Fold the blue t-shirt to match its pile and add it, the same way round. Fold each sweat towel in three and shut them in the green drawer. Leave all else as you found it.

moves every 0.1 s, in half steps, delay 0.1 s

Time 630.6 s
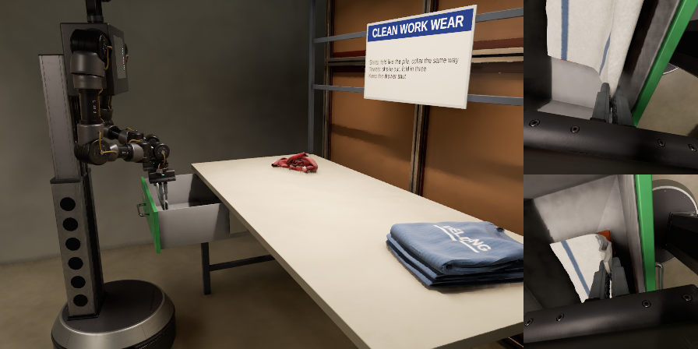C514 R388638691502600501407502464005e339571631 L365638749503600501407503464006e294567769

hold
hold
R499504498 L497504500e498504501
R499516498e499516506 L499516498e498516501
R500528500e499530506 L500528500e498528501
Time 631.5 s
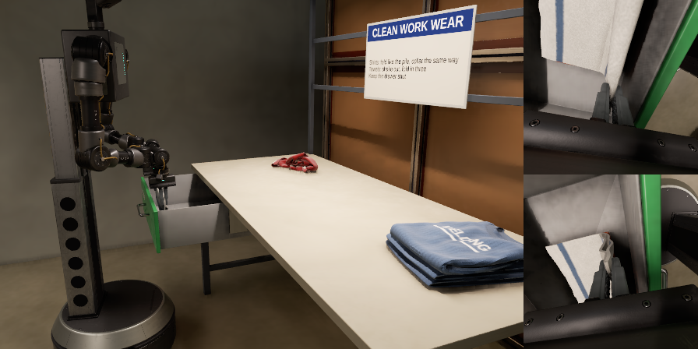C514 R387643690502600501407502464005e339577632 L364644749503600501407503464006e294572770

hold
hold
hold
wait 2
Re503500487
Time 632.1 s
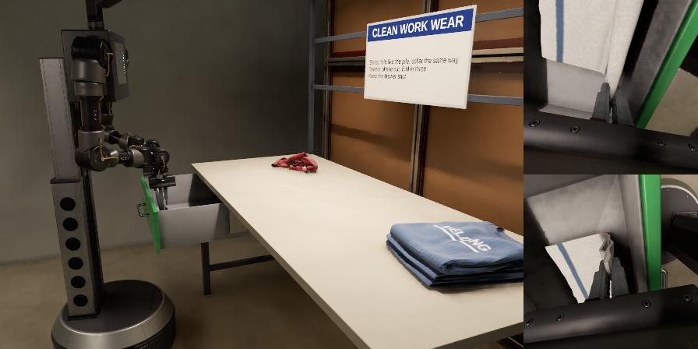C514 R387643690502600501407502464005e339577632 L364644749503600501407503464006e294572770

hold
Re504498486
hold
hold
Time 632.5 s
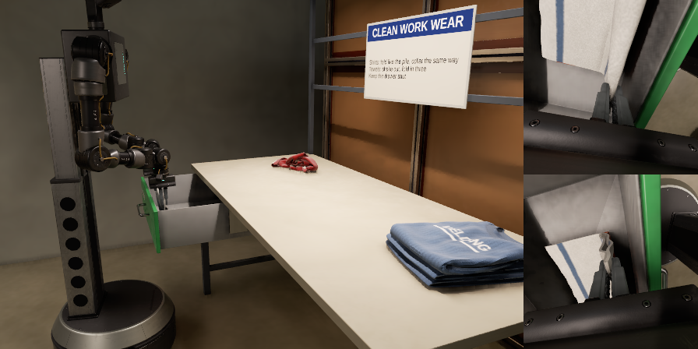C514 R387643690503600500407503464005e340577629 L364644749503600501407503464006e294572770

Re506500498
hold
hold
R514506504500500503500e518502519 L514504504500500503500
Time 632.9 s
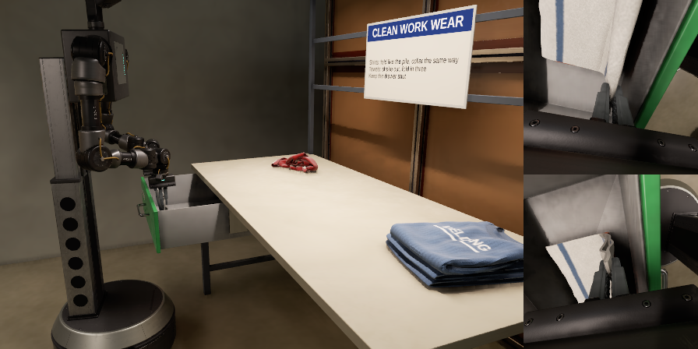C514 R387643690503600501407503464005e342576628 L364644749503600501407503464006e294572769

R527510511498498504500 L526508510498500504500
R537510513498498507500 L534510513497500505500
R534510516498500507500 L534510513497500505500
R533510514497500505500 L531510513497500505500
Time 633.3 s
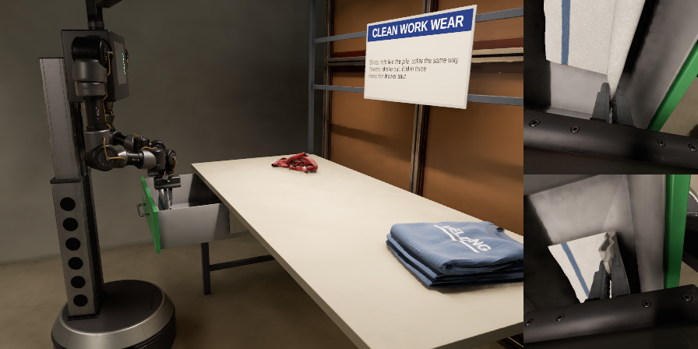C514 R393645693499600500407499463005e346577633 L370645751500600500407500464006e297574765

R533510512498500504500 L531512513499498506500
R530514511498500504500 L533516512499500506500
R533520512498500504500 L533520512
R531522513498500504500 L530522511498500504500
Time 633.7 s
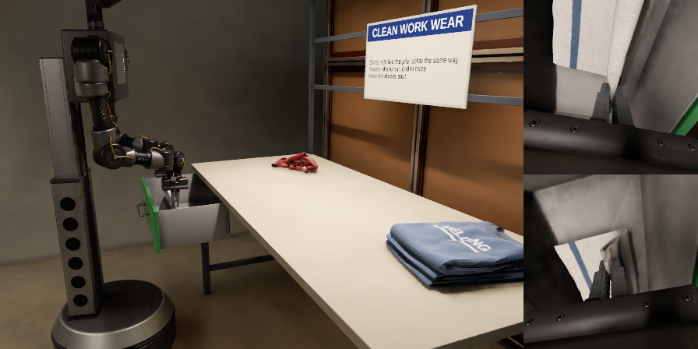C514 R399648695496600498407496463005e352577639 L377648754496600498407496464006e305575760

R533522512 L531522513
R530522511500500503500 L531520513500500503500
R530522511498500504500 L530522511500500503500
R527524511498500504500 L527524511498500504500
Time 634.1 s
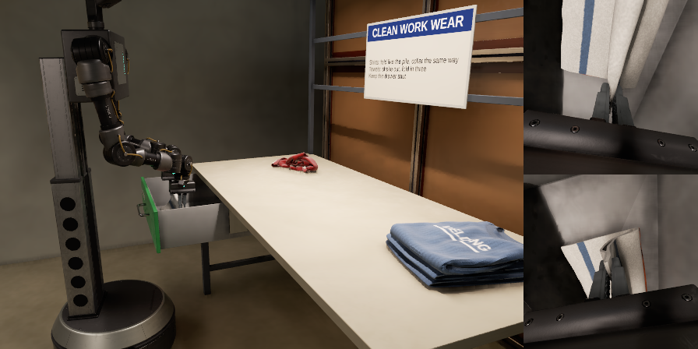C514 R406653698494600498407494463005e360575644 L383653756494600498407494464006e313576756

R523526509 L523526509
R520526509500500503500 L522526508
R519524507500500503500 L519526507500498503500
R519526507498500504500 L519526507
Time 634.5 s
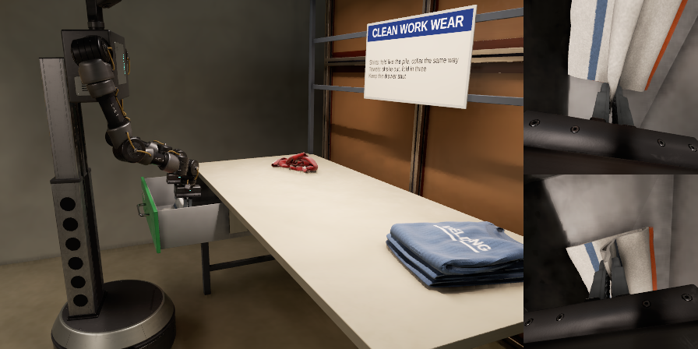C514 R411659700492600497407492464005e368573649 L388659758492600497407492464006e320576754

R521526506 L520526509500500503500
R519526507498500504500 L518526509498500504500
R515528506498500504500 L516526507
R514528507498500504500 L514528504497500503500
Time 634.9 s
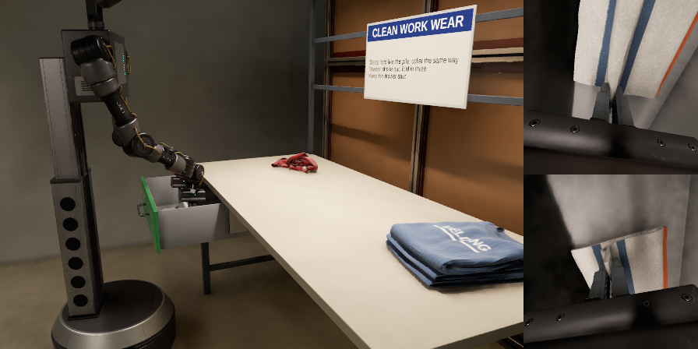C514 R415665701490599496408489464005e375570655 L392664760489599496408489463006e328576753

R512524505498500504500 L512526505498500504500
R508514504 L510516502
hold
R500500500
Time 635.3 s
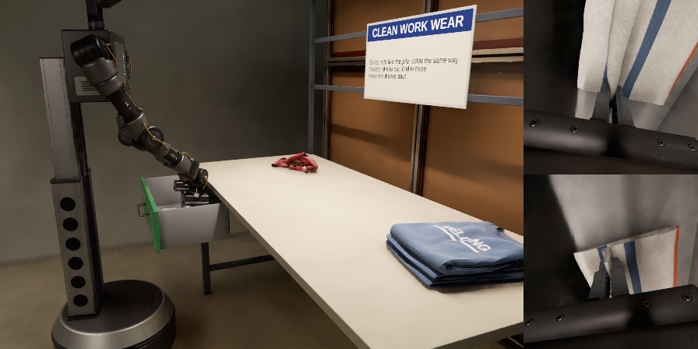C514 R417669702488599495408487464005e383565662 L394669761487599495408486463006e335575753

hold
L498498501
hold
R500500500500500500540 L501500502500500500540
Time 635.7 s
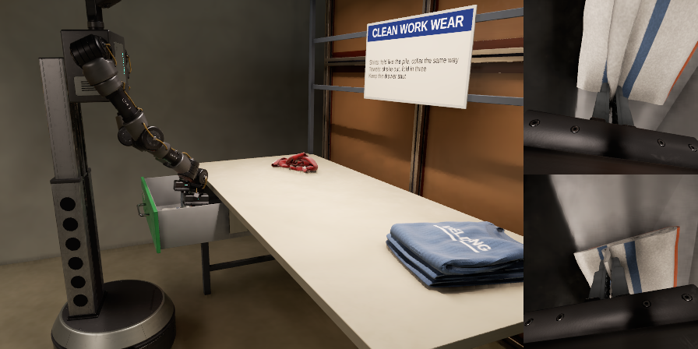C514 R417669702488599495408487464005e383565663 L394669761488599495408487463006e335575753

R496500498500500500540 L497500500500502500540
R492498496501500502540 L494500499502502499540
R495498497501500502540 L494500499502500499540
R497498497500500500540 L497500500500500500540
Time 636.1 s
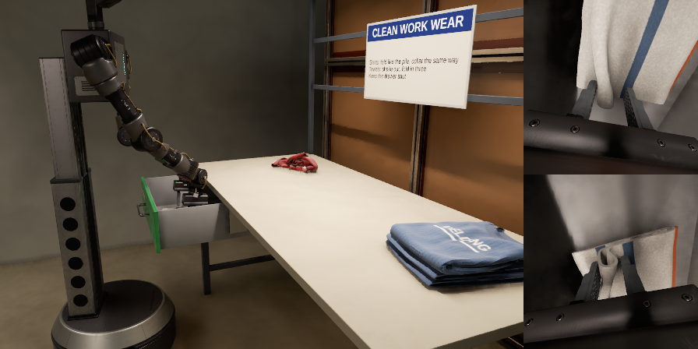C514 R416669702488599496408487464038e382565661 L393669761488599496407487464048e334576754

R499500498498500501540 L500500500500500500540
R500500500500500500536
R501500502
hold
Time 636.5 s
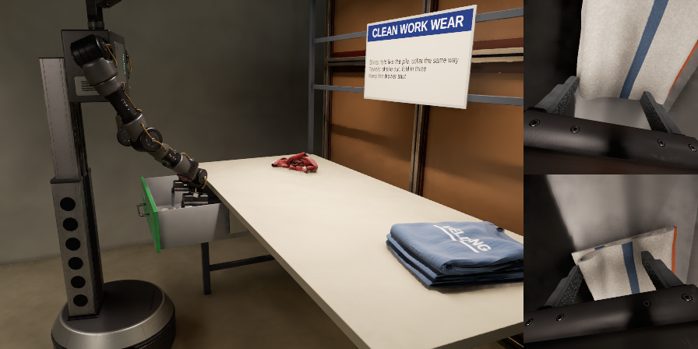C514 R416669702488599496408487464095e382566661 L393669761488599496408488464095e334576754

hold
R500476500502500493500 L499476498502500493500
R500452500504502486500 L499450498505500488500e450504492
R496438498506502485500 L495438497506500485500e441504497
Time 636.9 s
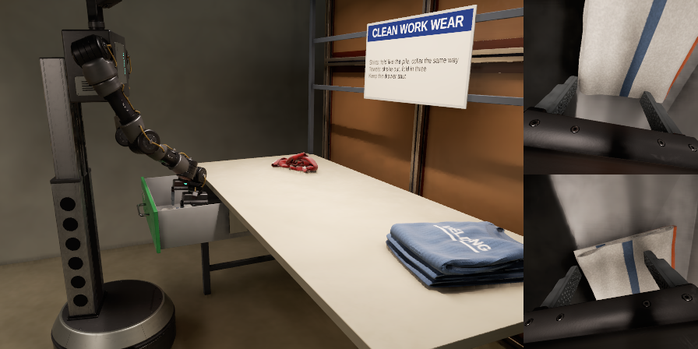C514 R417666702491600496407490463096e380567659 L393666761491600497407491464095e332576753

R496436498506500485464 L496436495506500485465
R499430498504500486500 L499430498504500486500
R501422502504500489500 L504422502504500489500
R504418502505500491500 L505418503502500490500
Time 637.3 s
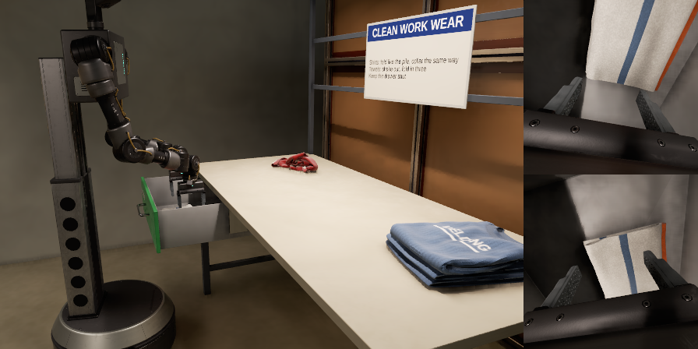C514 R416651702502600500407502464087e369573647 L393651760502600501407502464076e320577755

R506416501505500491500 L503416503502500490500
R503416500502500490500 L501416502504500492500
R504416502502500490500 L501416502504500492500
R504418502502500490500 L504416502504500492500
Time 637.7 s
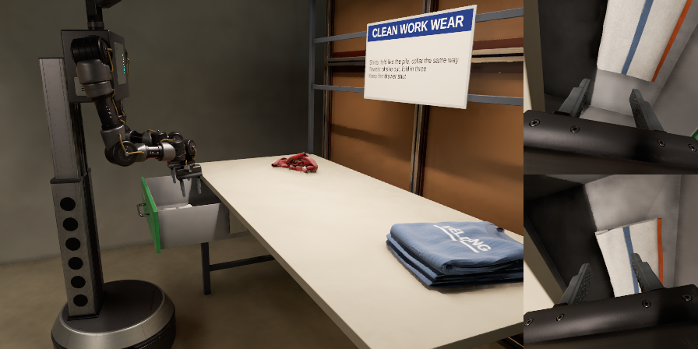C514 R417634702509600503407509464060e361575644 L394634761509600504407510464060e315577770

R508418501505502491478 L508418504502500490474
R523428499508512491500 L525430511501492486500e533484571
R541438497511524488500 L544440516498484481500e535488546
R550446492513530487500 L558446520498480478500e537492529
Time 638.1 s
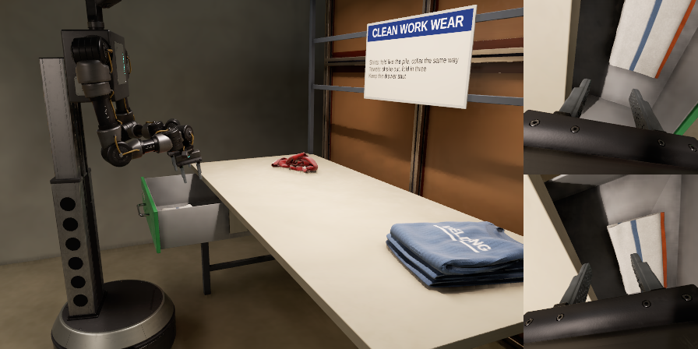C514 R419619702515599507407516468059e356576647 L396620762516598506409517462059e320574789

R555448491514532489500 L562446519499480480500
R555448491515532487500 L561446520499480480500
R555446494514532486500 L560446523498478478500
R552446494513530487500 L558446522499478477500
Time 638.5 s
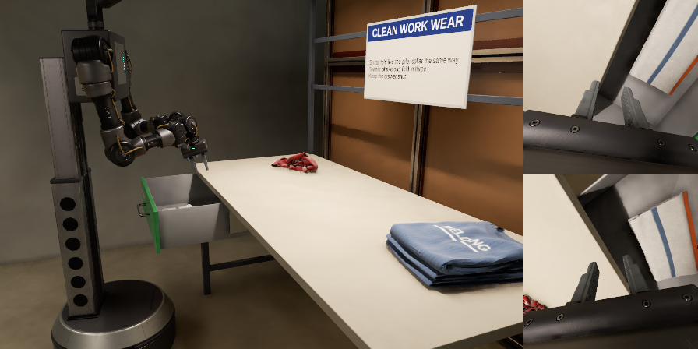C514 R431607700527595512404528495038e360575646 L410607767531595508421531447034e328571796

R550446492514530489500 L556446521496478477500
R543452493515532493500 L544450516492478481500
R536454493517532496500 L530452511486474483500
R532454494520532499500 L523450509482472484500
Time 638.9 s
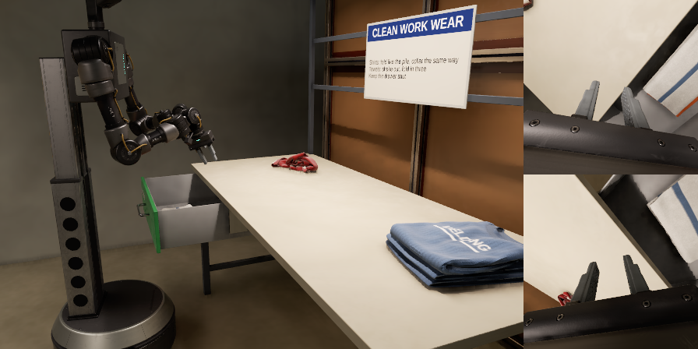C514 R441596699537592515408534520038e366574645 L420596771544589511436539434034e336568802

R532456494518532500500 L520452509482472484500
R533456496517532499500 L522452508482472484500
R536456493517532499500 L525454511483472486500
R535456492518532500500 L523452509481472487500e525484521
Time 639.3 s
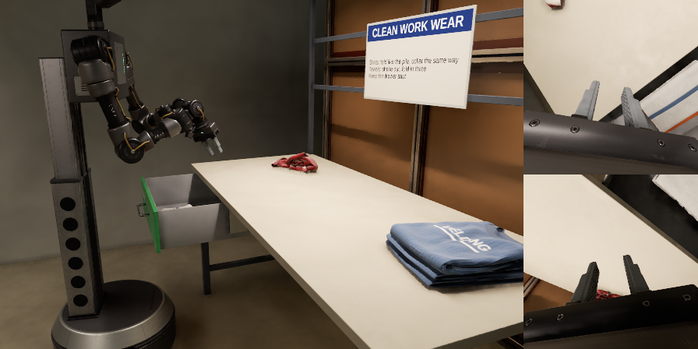C514 R447588698540590518414530541038e368573649 L424587772551586509453536419034e339567804

R533456493518532500500 L522452511483472486500
R532456494517532499500 L522452511482472484500
R533456493517534499500 L522452511482472484500
R533456493517532502500 L522452511482472484500
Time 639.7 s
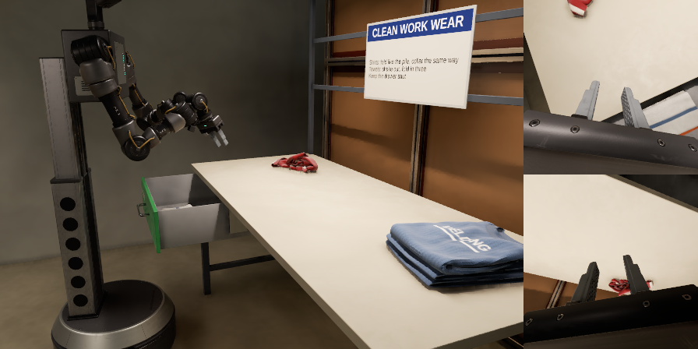C514 R455578696545587520429522566038e374571651 L429576775559581509478527406034e344563809

R532460494517530502500 L520456509483474486500
R520474496510518500500 L515472506490484490500
R507490496504508499500
hold
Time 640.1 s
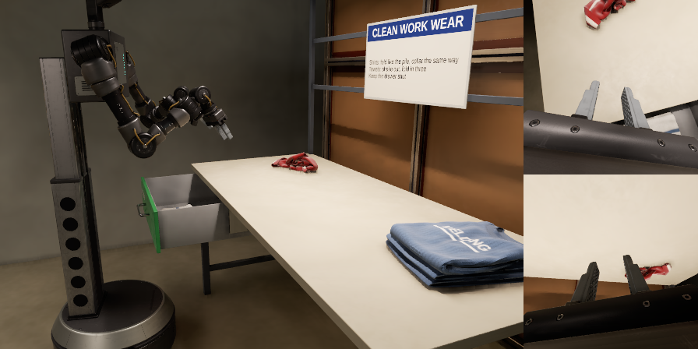C514 R461571695548585520441515579038e380569651 L433569777564576511494519402034e348560813

L497498500500500500500
hold
L500500500
hold
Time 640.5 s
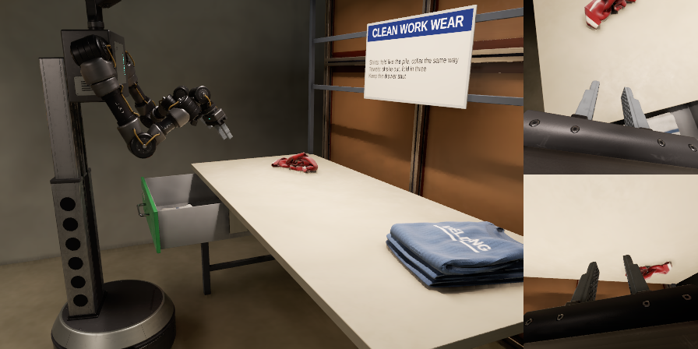C514 R460571695548585520442515580038e380569651 L433568777564576511494519402034e348560813

hold
B501500503
B505500512
B512500526
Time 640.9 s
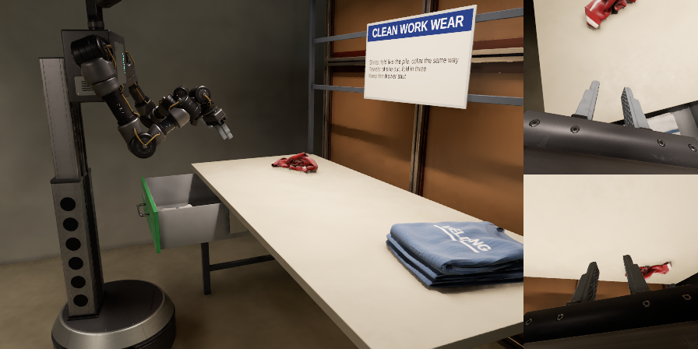C514 R460571696548585520441515580038e380569651 L433568777564576511495519402034e348560813

R502502506 L503502503 B518501540
L504504505 B523501552
L502504506 B527502561
B530502568
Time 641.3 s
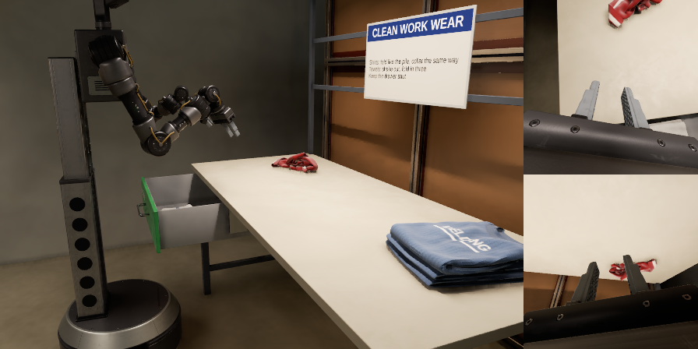C514 R467571713546585525433514573038e391569660 L430568791562576518505519402034e341560817

R498498501 B532502573
R498498501 L497498500 B534502575
R500500503500498500500 B533502575
B532502572
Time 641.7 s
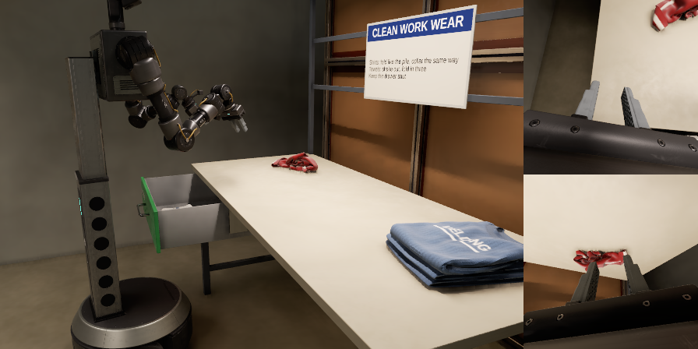C514 R473571749539585534419515557038e411569681 L421568817557576531526519405034e328560823

B530502567
B526502557
R499498496 B521501547
B515501534
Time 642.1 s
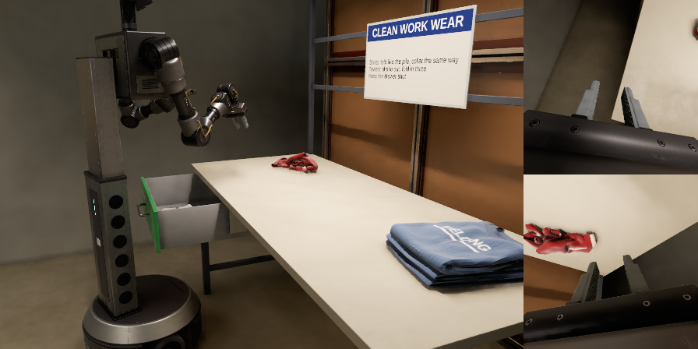C514 R471571786531585542408515537038e424569704 L406569841549577542546519413034e315560827

R501498494 L502498496 B509501521
R501498494 B504501509
R501498494500502500500 L502498496
hold
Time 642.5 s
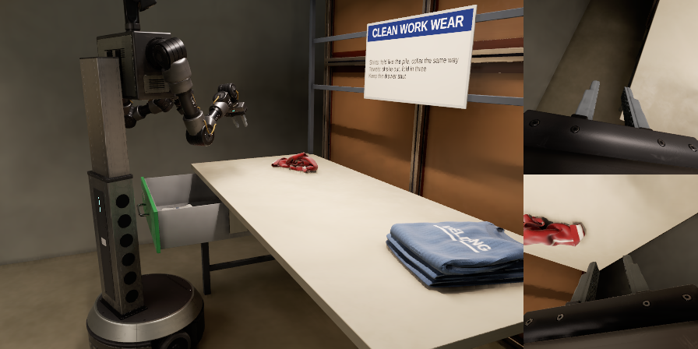C514 R470571794528585544406515532038e428569712 L402569846546576545551519416034e311560827

hold
hold
B500500500
R500504500 L500504500
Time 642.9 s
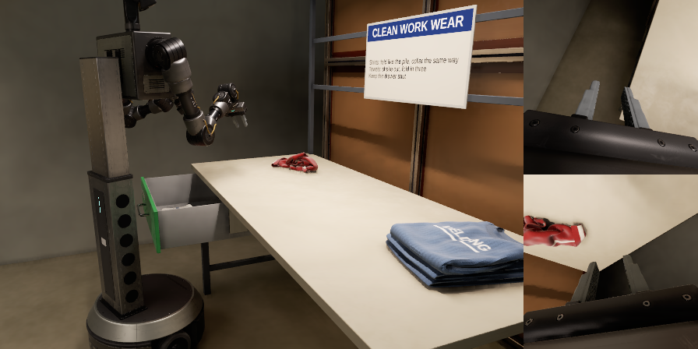C514 R470571794529585543407515533038e428569712 L402568845546576545551519416034e311560827

R499516498e500516500 L499514498e500516500
R500530497e500532500 L500530497e501532502
R500544500e500544500 L500546500e500544500
R501554502e499546496 L501554502e498548491
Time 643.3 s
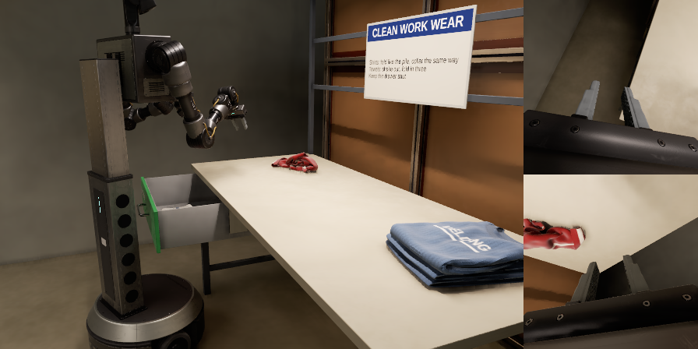C514 R470574794529585543407515533038e428572712 L402572845546576545551519416034e311563827

R500556500e501546494 L500554500e498550491
R500546500e500544497 L500546500e499544498
R499540498e501542502 L500540500e500542503
R500540500e500542503 L498540501e500542503
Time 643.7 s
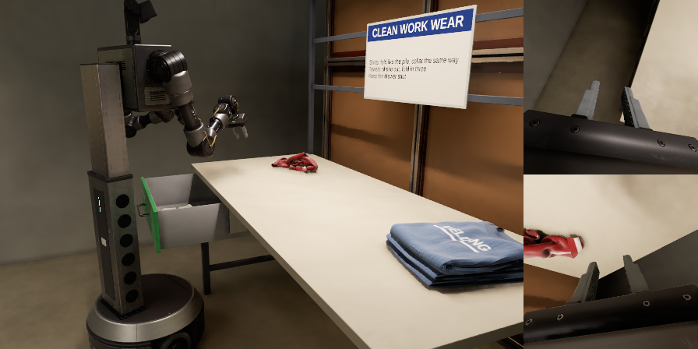C514 R470586794529585543407515533038e428581711 L402584845546576545551519416034e311573826

R500544500e500544500 L498544501e500544500
R500542500e500544500 L500544500e500544500
R500540500e500542503 L502540499e501542502
R500532500e501540507 L500532500e502536509
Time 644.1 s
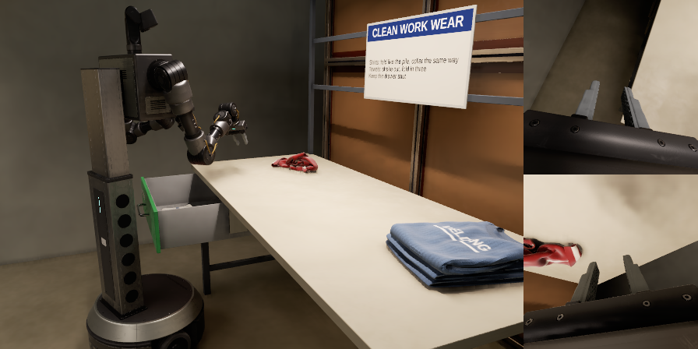C514 R470595794529585543407515533038e428591711 L402593846546576545551519416034e311582826

R500518500e501528507 L499518498e502524509
Le501510504
L500498500
hold
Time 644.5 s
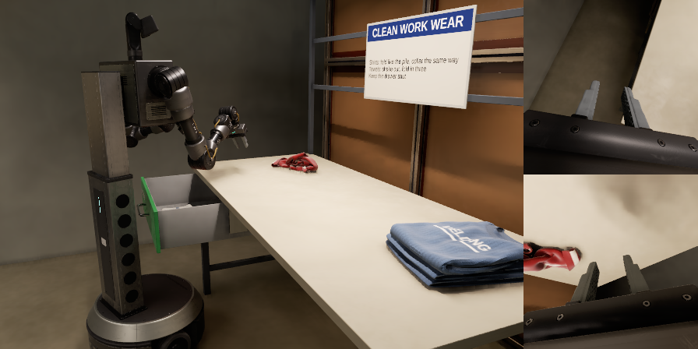C514 R470598794529585543407515533038e428596712 L402596846546576545551519416034e311587828

hold
R506504501500500500496
R531512506496504501500
R557520512491508502500
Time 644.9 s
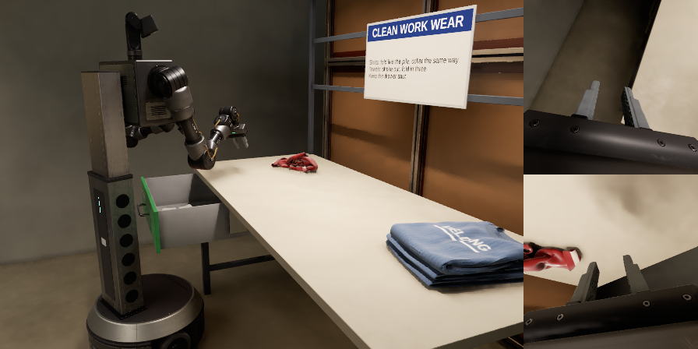C514 R471599794529585543407515533038e428596712 L402596845546576545551519416034e311587827

R574526514488510502500
R574528514488510502500
R575526513488510502500
R574524514488510502500
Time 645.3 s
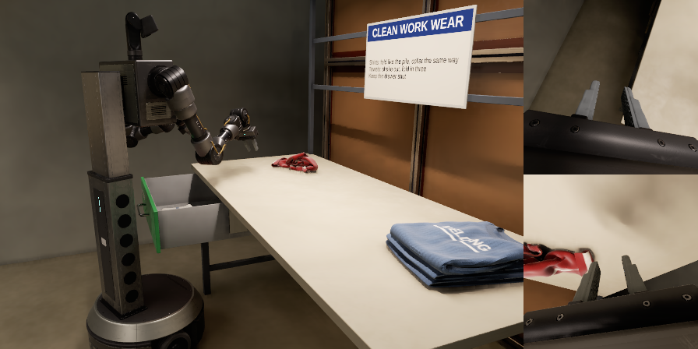C514 R486604797530589534409516538034e437592717 L402596846546576545551519416034e311587827

R574526514488510502500
R574526514488510502500
R574526514488508502500
R570522512490508500500
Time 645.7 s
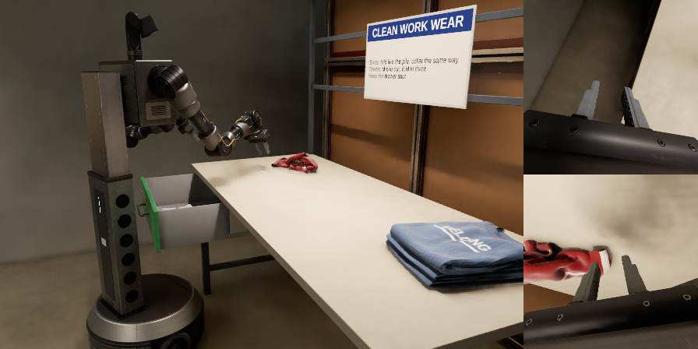C514 R499609800530592525411518543034e447585722 L402596845546576545551519416034e311587827

R545514507494506499500
hold
hold
hold
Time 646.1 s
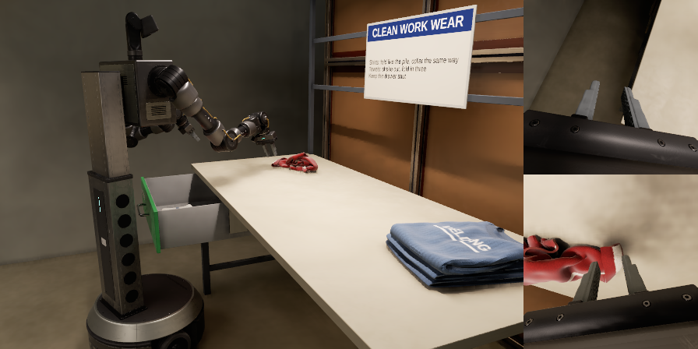C514 R509612802531593519413520545034e453579726 L402596846546576545551519416034e311587827

R500500500
hold
R501506504498500501500
R505512512
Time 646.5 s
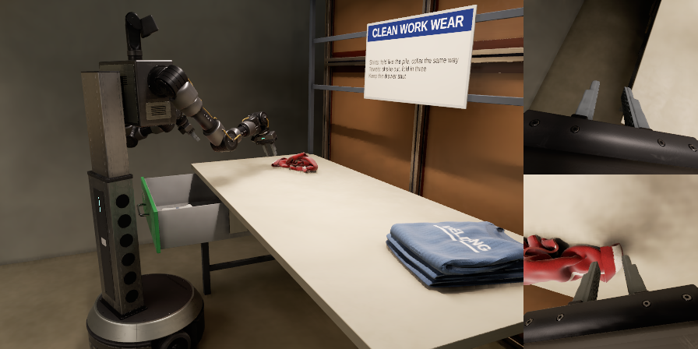C514 R509612802531593519413520545034e453579726 L402596846546576545551519416034e311587827

R507518518496500501500
R508520519
R507522518497500503500
R507520518497500503500
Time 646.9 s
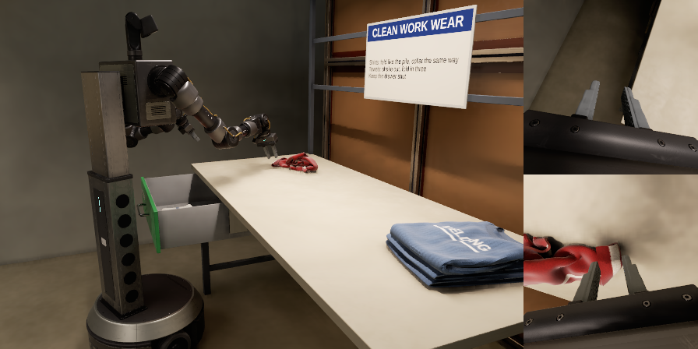C514 R511616805530594517413520545034e454576729 L402596846546576545551519416034e311587827

R506522513
R506526508497502500500
R503530503
R503530503498500501500
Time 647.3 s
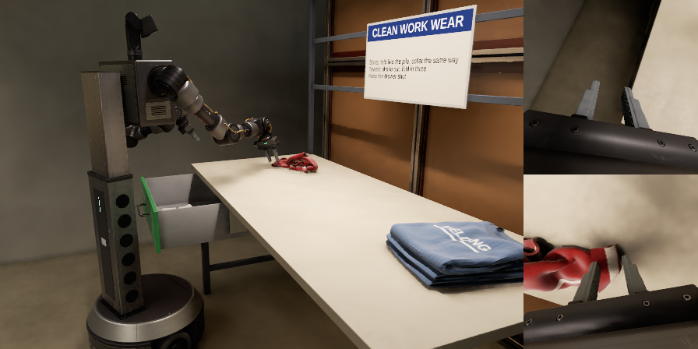C514 R512622808529594514413520545034e455572733 L402596846546576545551519416034e311587827

R503524500
hold
R500502500
hold
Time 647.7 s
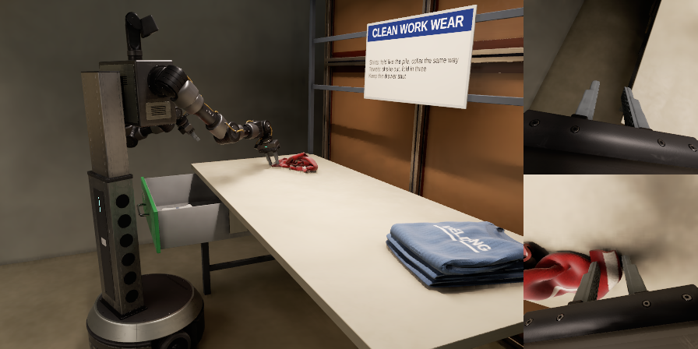C514 R512625808529595514413520545034e456571734 L402596845546576545551519416034e311587827

hold
hold
hold
R500502500
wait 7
R500502500
R500504500
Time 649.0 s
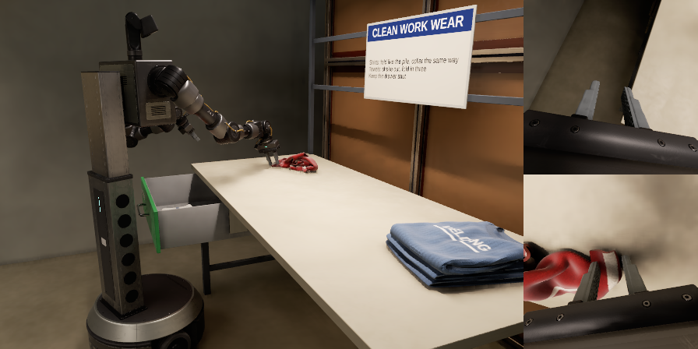C514 R512626808529595514413520545034e456571734 L402596845546576545551519416034e311587827

R501506502
hold
R500504500
R499506498500500500492
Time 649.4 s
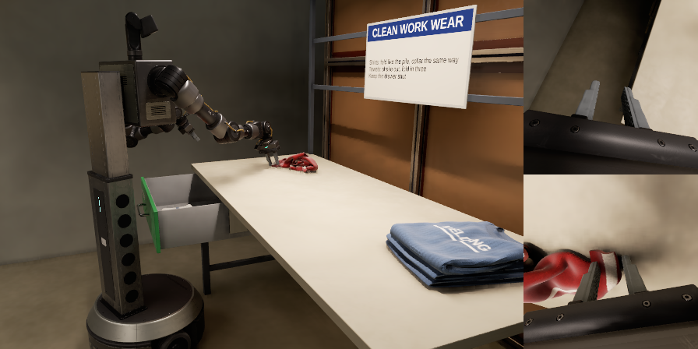C514 R512626808529595514413520545034e456570735 L402596845546576545551519416034e311587827

hold
hold
R502504499
R502504499498500501490
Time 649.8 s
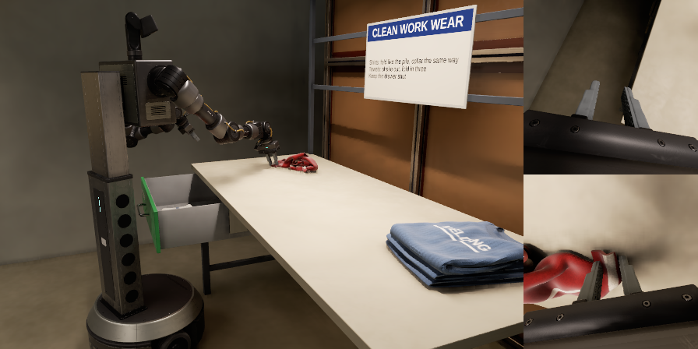C514 R512627808529595514413520545026e455570734 L402596845546576545551519416034e311587827

R502504499498500501490
R502506499500500500503
hold
R502504499500500500490
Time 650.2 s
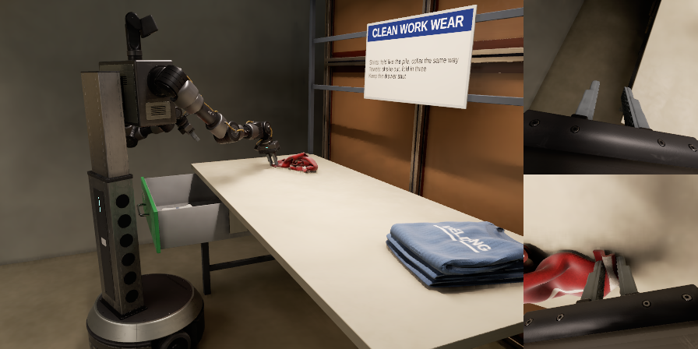C514 R512627808529595514413520545019e456570735 L402596845546576545551519416034e311587827

R502504499498500501490
R503506497498500501490
R502506499
R500506500501500502495
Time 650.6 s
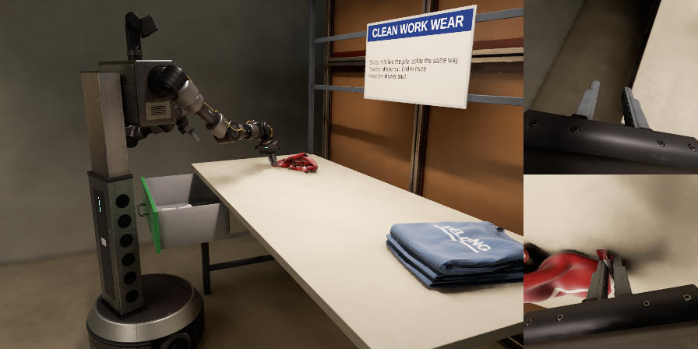C514 R513627808529595514413520545009e456570735 L402596845546576545551519416034e311587827

R502506499501500502495
R502504499498500501495
R502506499498500501500
hold
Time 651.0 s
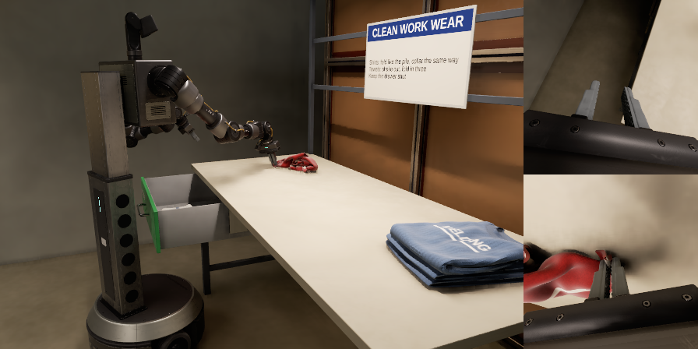C514 R513627808529595514413520545005e456570735 L402596845546576545551519416034e311587827

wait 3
R501502502
hold
Re491502505
R500498500
